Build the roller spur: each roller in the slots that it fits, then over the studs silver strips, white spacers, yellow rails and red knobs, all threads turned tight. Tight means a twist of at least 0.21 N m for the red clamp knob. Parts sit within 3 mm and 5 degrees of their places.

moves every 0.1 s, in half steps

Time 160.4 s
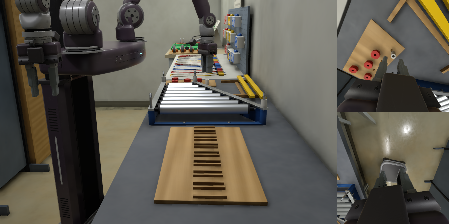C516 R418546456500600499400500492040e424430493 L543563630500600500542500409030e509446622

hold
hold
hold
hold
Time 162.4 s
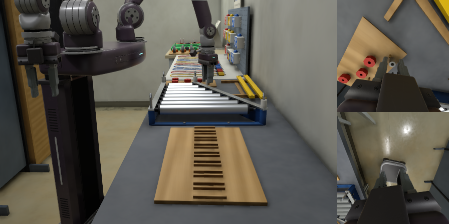C516 R418546456500600499400500492040e424430493 L543575629501600500542500409030e515454623

hold
hold
L500500502
L499492498
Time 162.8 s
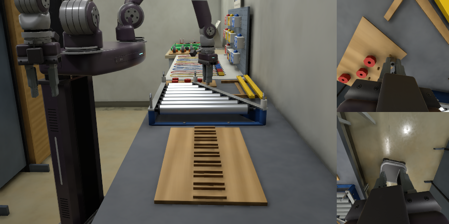C516 R418546456500600499400500492040e424430493 L543575629500600500542500409016e515454623

L498476491
L494464474
L489460448
L482460423
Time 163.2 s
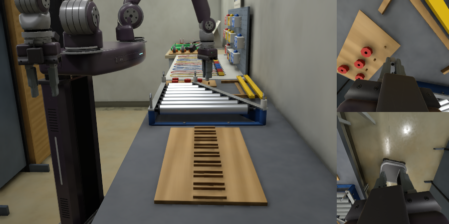C516 R418546456500600499400500492040e424430493 L541567621501600501542500409016e511449618

L481462406
L479464396
L478464393
L475464395
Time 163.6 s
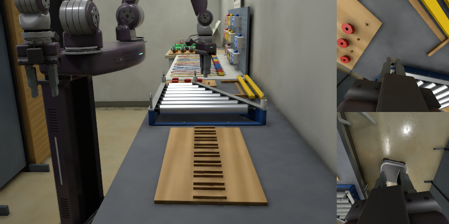C516 R418546456500600499400500492040e424430493 L537559599501600501542501409016e505442605

L473466396
L469472397
L465474396
L456480398
